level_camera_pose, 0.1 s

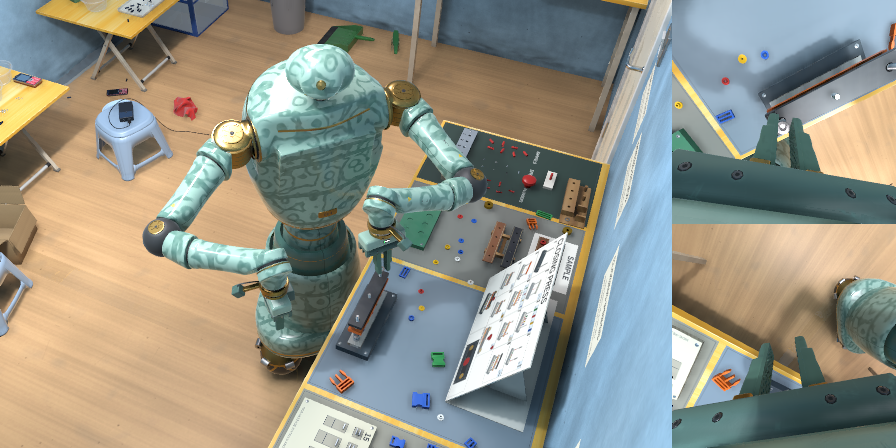R -136 1360 952, 0 100 0, -38 0 92, 27. L 130 1321 1090, 7 99 -13, -90 1 -43, 14. Base. Camera 1479, 1 73 68, 100 -1 0
R466840488500600500462500592027 L532830523507599487410501457014 B500500500

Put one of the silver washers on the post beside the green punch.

L532831523507599487410500457012
